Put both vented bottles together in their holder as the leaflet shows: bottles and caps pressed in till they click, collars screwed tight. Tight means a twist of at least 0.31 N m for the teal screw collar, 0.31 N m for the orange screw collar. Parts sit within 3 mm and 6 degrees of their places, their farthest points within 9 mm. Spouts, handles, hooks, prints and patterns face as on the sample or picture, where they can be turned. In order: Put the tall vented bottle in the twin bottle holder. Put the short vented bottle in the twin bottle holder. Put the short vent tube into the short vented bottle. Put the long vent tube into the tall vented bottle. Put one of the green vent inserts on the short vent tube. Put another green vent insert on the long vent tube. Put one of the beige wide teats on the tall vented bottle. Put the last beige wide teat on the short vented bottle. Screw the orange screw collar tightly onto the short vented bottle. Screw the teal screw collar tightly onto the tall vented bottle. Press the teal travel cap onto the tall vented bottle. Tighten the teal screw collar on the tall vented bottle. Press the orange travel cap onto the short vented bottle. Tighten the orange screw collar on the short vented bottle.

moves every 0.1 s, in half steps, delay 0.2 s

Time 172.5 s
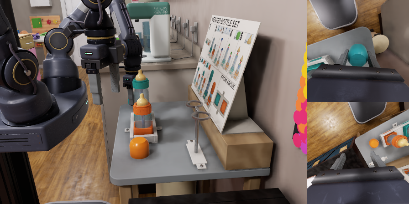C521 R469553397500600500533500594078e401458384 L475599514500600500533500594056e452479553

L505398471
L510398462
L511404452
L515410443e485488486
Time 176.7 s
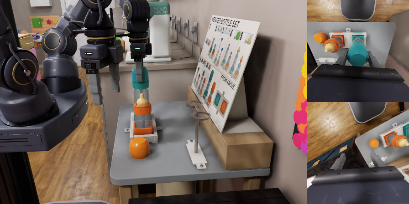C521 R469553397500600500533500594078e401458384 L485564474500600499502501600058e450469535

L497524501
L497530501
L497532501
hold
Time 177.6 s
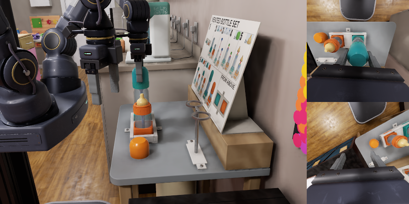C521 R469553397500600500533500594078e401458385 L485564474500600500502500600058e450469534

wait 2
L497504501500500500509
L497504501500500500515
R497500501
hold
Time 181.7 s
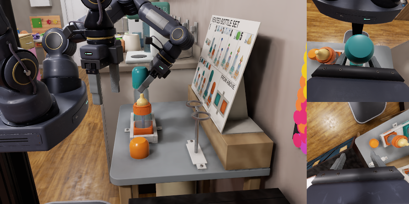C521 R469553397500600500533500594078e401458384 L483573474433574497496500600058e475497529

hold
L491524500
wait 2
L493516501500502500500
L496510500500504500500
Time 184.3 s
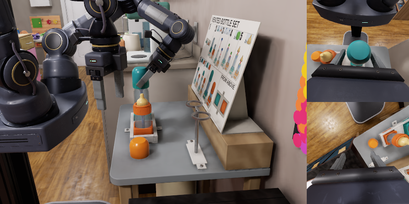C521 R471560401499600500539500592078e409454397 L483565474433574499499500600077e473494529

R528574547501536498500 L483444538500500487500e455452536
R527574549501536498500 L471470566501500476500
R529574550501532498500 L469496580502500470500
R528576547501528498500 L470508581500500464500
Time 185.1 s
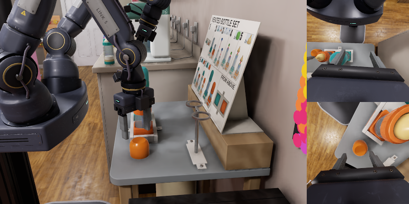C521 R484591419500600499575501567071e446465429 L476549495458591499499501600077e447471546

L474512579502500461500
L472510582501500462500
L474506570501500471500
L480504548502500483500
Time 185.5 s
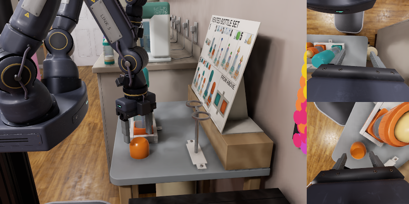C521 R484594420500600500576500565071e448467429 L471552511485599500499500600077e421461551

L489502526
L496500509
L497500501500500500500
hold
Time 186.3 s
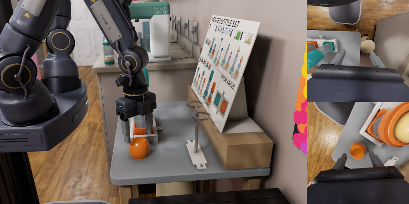C521 R484594420500600500576500565071e448466429 L467553522500600500499500600077e403457547

R500554500500500500497
R498546499500500500496
R498528499
hold
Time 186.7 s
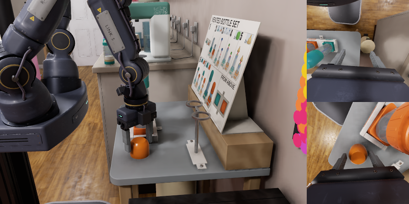C521 R485603420500600500576500565071e456472429 L468553522500600500499500600077e403457547

R498502499500500500497
hold
R498500499500500500497
hold
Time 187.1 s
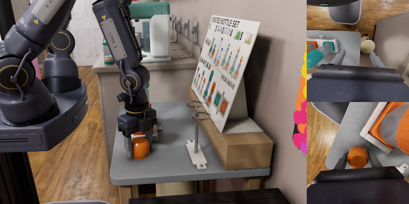C521 R484607420500600500576500565064e459475428 L468553522500600500499500600077e403457547

R498498499500500500497
hold
hold
hold
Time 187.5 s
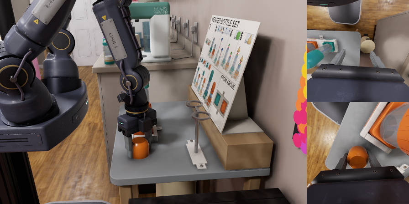C521 R484607420499600500576500565059e459475428 L468553522500600500499500600077e403457547

hold
R498500499501500498497
R497500501501500498496
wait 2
R500480500
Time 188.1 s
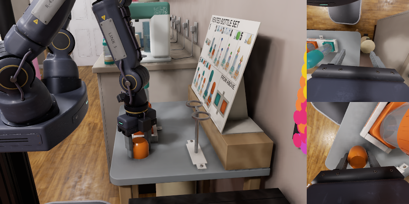C521 R484607420500600500576500565057e459475428 L468553522500600500499500600077e403457547

R500458500
R499428502
R498406504
R498394508
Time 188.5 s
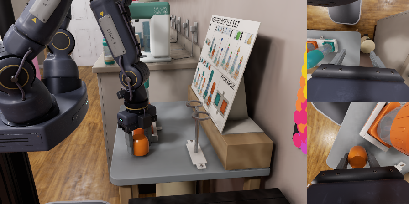C521 R485603421500600501576500565055e456472428 L468553522500600500499500600077e403457547

R500392513
R502392523497500501500
R501398534
R503416553
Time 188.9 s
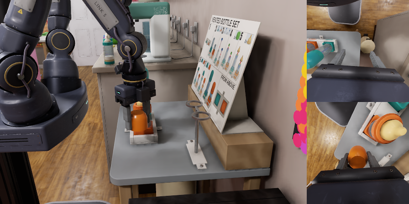C521 R485582422500600501576499565055e438461429 L467553522500600500499500600077e403457547

R503436569
R504462581e478502540
R503484582e491508549
R502508559
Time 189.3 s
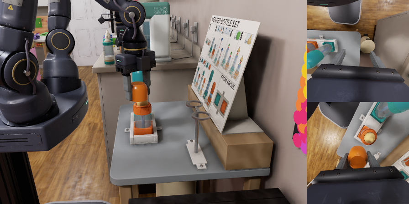C521 R485564433500600500576500565055e425456431 L468553522500600500499500600077e403457547

R501520534
R499516511
R498506504
hold
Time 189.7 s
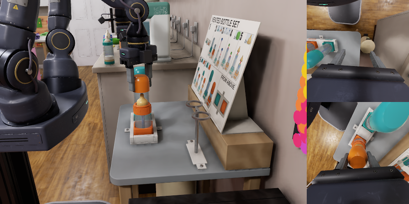C521 R486564446500600499576501565055e425458440 L468553523500600500499500600077e404457547

hold
hold
R500518496506500505500
R500536496511500510500
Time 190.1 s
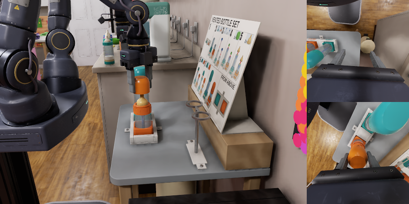C521 R486565446500600499576501565055e425458440 L468553522500600500499500600077e403457547

R501542494514500512500
R500534496514500512500
R499522497510500507496
R498514499504498502509
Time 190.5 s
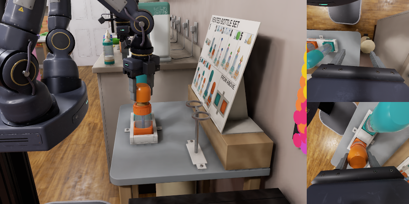C521 R487572446493599507576501565056e432460438 L468553522500600500499500600077e403457547

R497508501501486498509
R497504501502474496509
R498502499501468494500
R496502498496468491509
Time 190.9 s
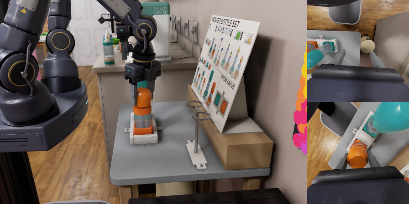C521 R487575446491599510571500570058e437462437 L468553523500600500499500600077e403457547

R496502500489472486500
R496502503484480483509
R497500501487488489500
R498500499495496497509
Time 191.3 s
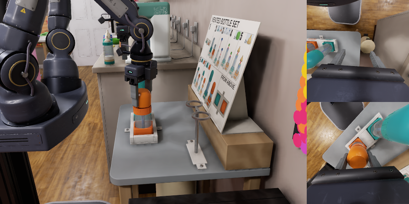C521 R487576446497600504555498584059e435461436 L468553522500600500499500600077e403457547

R498498499500500500500
hold
R498500499500500500490
R496504498
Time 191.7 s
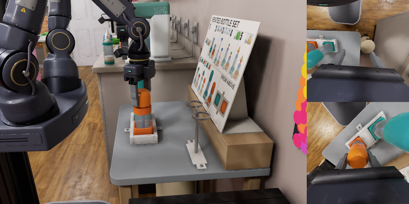C521 R487576446500600499552500586060e433461439 L468553522500600500499500600077e403457547

R496506498
R496506498
R498508499
R498512499
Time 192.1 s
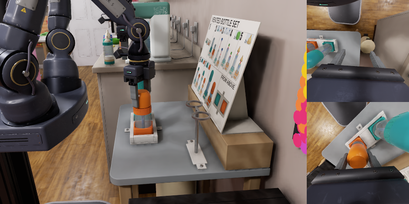C521 R487577446500600499552501586059e433461440 L468553522500600500499500600077e403457547

R498518499
R496524498
R496530498
R496532498
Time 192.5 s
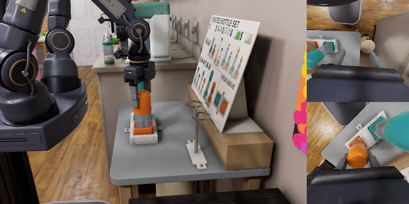C521 R487577446500600500552500586059e434461440 L467553522500600500499500600077e404457547

hold
hold
R496520498
R498510499
R498506499
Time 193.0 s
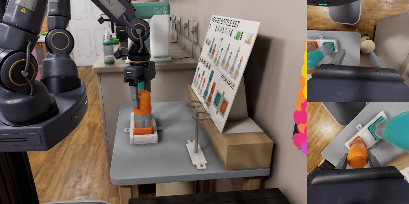C521 R487577446500600500552500586059e434461440 L467553522500600500499500600077e404457547

R498504499
hold
hold
R498504499500500500509
R498504499500500500515
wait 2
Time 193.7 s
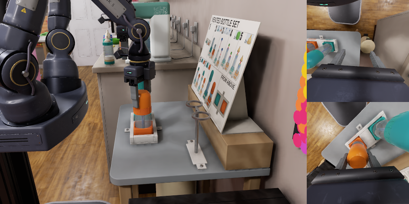C521 R487577446500600500552500586059e434461439 L468553522500600500499500600077e403457547

hold
hold
R496502498504500506500
R496508500511500514500
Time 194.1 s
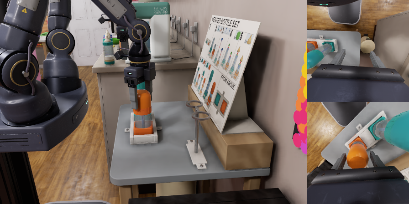C521 R487578446500600500552501586074e434461440 L468553523500600500499500600077e403457547

R496516500518500527500
R496520500523500538500
R496520500527502545500
R495520502528502547500e588556472
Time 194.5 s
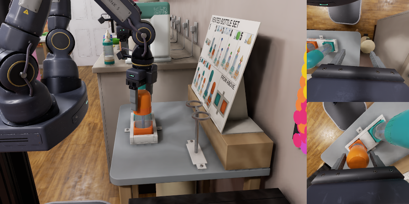C521 R486580446489599506551500586074e440463436 L468553523500600500499500600077e403457547

R495520502529500548500e589566475
R495518502527500545500
R496512500521500533500
R496506500514500521500
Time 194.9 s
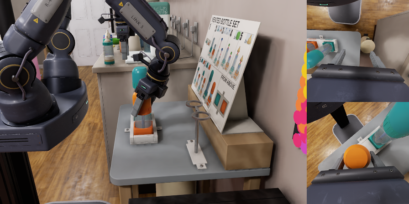C521 R486584447457587525552501585074e459475430 L468553522500600500499500600077e403457547

R498502499508500511500
hold
R498500499
hold
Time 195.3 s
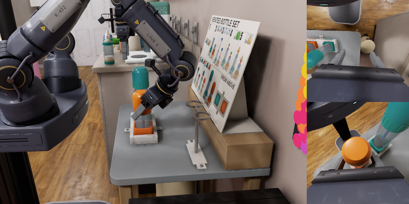C521 R485586447443574535552500586074e467483426 L468553522500600500499500600077e403457547

R498500499500500500471
hold
hold
hold
hold
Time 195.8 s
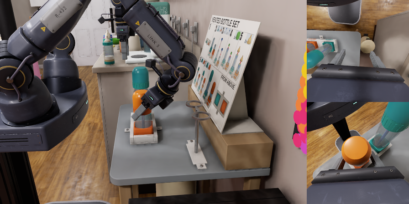C521 R485586447443574535552500586073e468483426 L468553522500600500499500600077e403457547

hold
hold
R496494498498498499500
R496492498498494499500
R496492498
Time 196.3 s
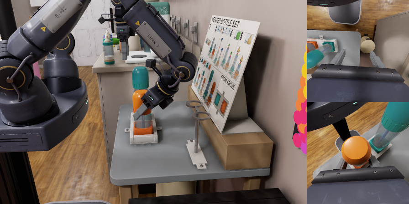C521 R485586447443574535552500586058e468483426 L468553522500600500499500600077e403457547

R498496499
R498502499
R498510499
R497512501
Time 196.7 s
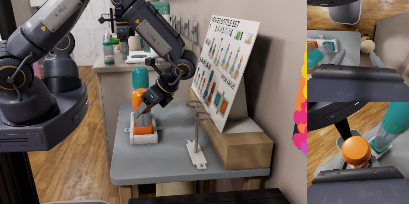C521 R485585447442575533550500587058e467483426 L468553522500600500499500600077e403457547

R495514502
R492516503
R490520502
R490522502
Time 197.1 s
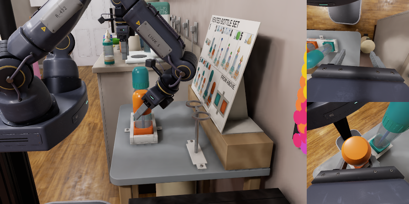C521 R485586447442574533550500587058e468483426 L467553522500600500499500600077e403457547

R489524504
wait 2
R492516503500502500500
R495510502500504500500
R496508500500506500500
R496506500
hold
R497504501
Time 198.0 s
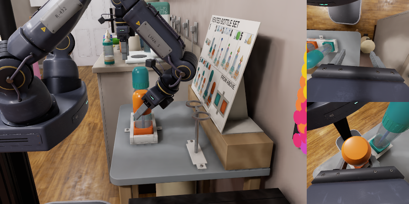C521 R485586447442574533550500587058e468484426 L468553522500600500499500600077e403457547

hold
R497504501500506500500
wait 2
R496504500500506500509
R496504500500506500520
hold
R497504501
hold
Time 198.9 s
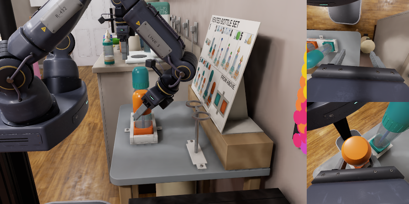C521 R485587447442574534551500586069e468483426 L468553522500600500499500600077e403457547

hold
hold
R498478499
R498454499
R498422499
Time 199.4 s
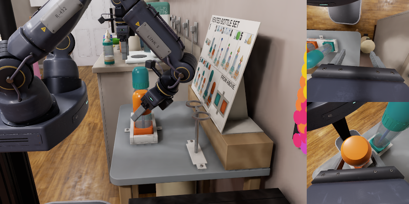C521 R485587447443574535552500585078e468484426 L468553522500600500499500600077e403457547

R496402498
R491402500497500496500e445448495
R483412503494496490500
R465432507483486467500
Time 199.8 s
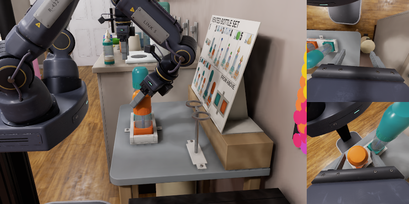C521 R485573447443574535552500585078e461476424 L468553522500600500499500600077e403457547

R451444509471478443500
R444456510466474429500
R451460509467472423500
R455458509471472423500e360466423
